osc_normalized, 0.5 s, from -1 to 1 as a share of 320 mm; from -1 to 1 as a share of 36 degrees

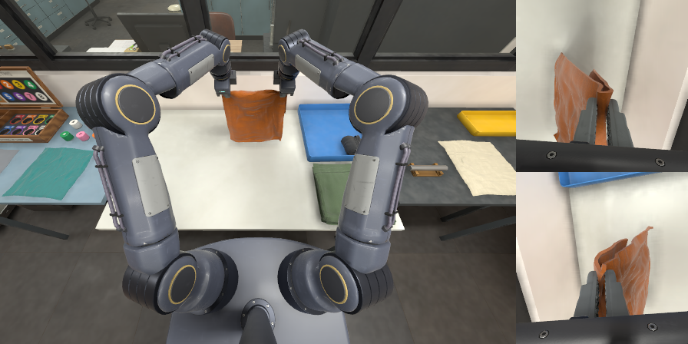R 688 -97 1067, 43 1 -90, -90 -2 -43, 7. L 684 119 1069, 44 1 -90, 90 2 44, 11. Base. Head 0 58. Camera 43 0 1514, 53 0 -85, 0 -100 0

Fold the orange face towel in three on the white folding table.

[0.000, 0.000, 0.000, 0.000, 0.000, 0.000, 0.89, 0.000, 0.000, 0.000, 0.000, 0.000, 0.000, 0.89, 0.000, 0.000, 0.000, 0.000, 0.000]
